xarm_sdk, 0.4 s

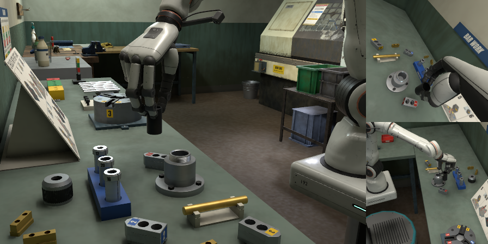R 526 -226 165, 1 -2 -100, 91 42 0, 26, tips 21 42 176, 34 89 178, 8 91 177, -14 60 80, -31 59 72. Camera 918 501 364, -52 -81 -27, -84 54 1
arm.set_servo_cartesian([525.9, -226.5, 165.2, 179.9, 1.3, 114.7])
arm.set_gripper_position(164)
arm.move_thumb(20.9, 42.5, 175.9)
arm.move_index(34.4, 89.4, 178.0)
arm.move_middle(8.2, 90.8, 177.1)
arm.move_ring(-14.3, 60.3, 79.6)
arm.move_little(-31.2, 59.3, 72.3)

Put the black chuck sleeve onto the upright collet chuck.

arm.set_servo_cartesian([514.9, -143.9, 166.7, 180.0, 0.4, 128.3])
arm.set_gripper_position(74)
arm.move_thumb(23.8, 64.0, 169.8)
arm.move_index(32.2, 76.7, 173.9)
arm.move_middle(8.4, 82.5, 173.9)
arm.move_ring(-14.6, 60.7, 79.5)
arm.move_little(-30.6, 59.2, 72.1)
